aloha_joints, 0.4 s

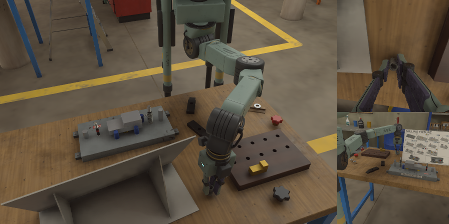R joints -25 99 84 57 84 97 127, 887 -59 32, 2 -6 -100, -35 93 -7, 16. Torso joints 559. Base. Camera 1359 -198 731, -76 3 -65, 6 100 -2
[-0.432, 1.720, 1.467, 0.986, 1.462, 1.686, 2.211, 0.13, 0.559, 0.000, 0.000, 0.000]

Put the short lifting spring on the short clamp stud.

[-0.431, 1.728, 1.464, 0.983, 1.458, 1.693, 2.212, 0.06, 0.559, 0.000, 0.000, 0.000]
